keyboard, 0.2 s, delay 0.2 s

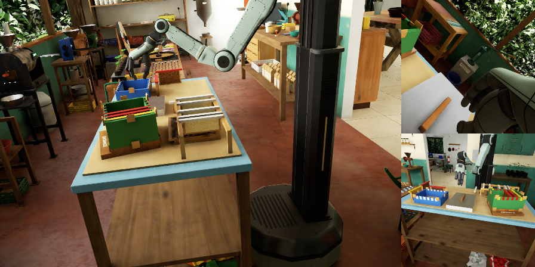R -334 362 1582, -12 99 5, -96 -10 -28, 27, tips 19 33 148, 31 79 150, 8 80 149, -13 49 79. Base. Camera 1403, -3 40 91, 100 8 0

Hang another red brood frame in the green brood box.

> d4 f4 w38 e8
